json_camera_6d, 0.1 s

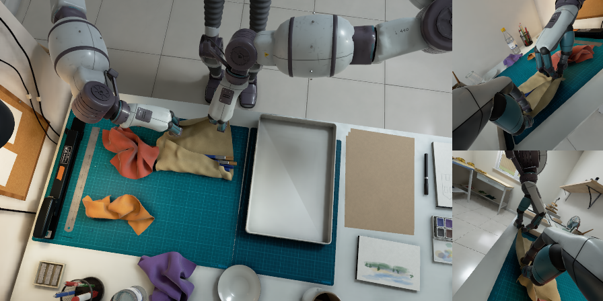R -177 -73 1033, 19 21 96, 95 18 -23, 0, tips 22 51 151, 30 70 154, 6 69 153. L -15 -107 1030, -1 20 98, 31 -93 19, 0, tips 22 -50 152, 30 -69 154, 6 -67 153. Base. Camera 1038, 1 -29 -96
{"right": {"position": [-0.177, -0.073, 1.033], "rotation": [0.226, -0.960, 0.168, 0.955, 0.184, -0.234], "gripper": 0.000, "thumb": [0.022, 0.051, 0.151], "index": [0.030, 0.070, 0.154], "middle": [0.006, 0.069, 0.153]}, "left": {"position": [-0.015, -0.107, 1.030], "rotation": [-0.949, -0.310, 0.057, 0.315, -0.930, 0.189], "gripper": 0.000, "thumb": [0.022, -0.050, 0.152], "index": [0.030, -0.069, 0.154], "middle": [0.006, -0.067, 0.153]}, "base": [0.000, 0.000, 0.000]}

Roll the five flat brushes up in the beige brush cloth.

{"right": {"position": [-0.176, -0.066, 1.016], "rotation": [0.247, -0.961, 0.127, 0.951, 0.215, -0.224], "gripper": 0.000, "thumb": [0.022, 0.057, 0.149], "index": [0.029, 0.064, 0.152], "middle": [0.006, 0.068, 0.152]}, "left": {"position": [-0.016, -0.097, 1.002], "rotation": [-0.951, -0.304, 0.046, 0.308, -0.942, 0.134], "gripper": 0.000, "thumb": [0.023, -0.056, 0.150], "index": [0.029, -0.063, 0.152], "middle": [0.006, -0.068, 0.152]}, "base": [0.000, 0.000, 0.000]}
